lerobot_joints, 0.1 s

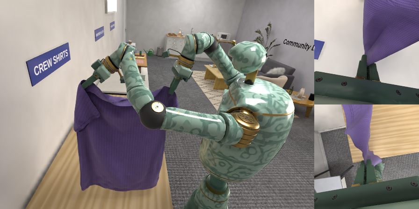R joints 136 -9 -89 80 150 -100 92, 318 156 1479, 26 15 -95, 49 -87 0, 3. L joints 99 33 -69 76 83 -121 -79, 637 319 1483, 65 42 -64, -53 85 2, 3. Torso joints 554. Base. Camera 124 848 1781, 30 -83 -46, -92 -39 9
{"right_j1.pos": 135.6, "right_j2.pos": -9.1, "right_j3.pos": -89.1, "right_j4.pos": 79.8, "right_j5.pos": 149.7, "right_j6.pos": -99.5, "right_j7.pos": 91.6, "right_grip.pos": 2, "left_j1.pos": 99.1, "left_j2.pos": 33.1, "left_j3.pos": -68.6, "left_j4.pos": 75.8, "left_j5.pos": 82.7, "left_j6.pos": -120.7, "left_j7.pos": -78.7, "left_grip.pos": 2, "t1.pos": 554.5, "forward.pos": 0.0, "left.pos": 0.0, "turn_left.pos": 0.0}

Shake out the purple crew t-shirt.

{"right_j1.pos": 135.6, "right_j2.pos": -9.2, "right_j3.pos": -89.1, "right_j4.pos": 79.5, "right_j5.pos": 149.7, "right_j6.pos": -99.6, "right_j7.pos": 91.6, "right_grip.pos": 0, "left_j1.pos": 99.1, "left_j2.pos": 33.0, "left_j3.pos": -68.6, "left_j4.pos": 75.6, "left_j5.pos": 82.6, "left_j6.pos": -120.5, "left_j7.pos": -78.9, "left_grip.pos": 1, "t1.pos": 554.5, "forward.pos": 0.0, "left.pos": -0.1, "turn_left.pos": 0.0}
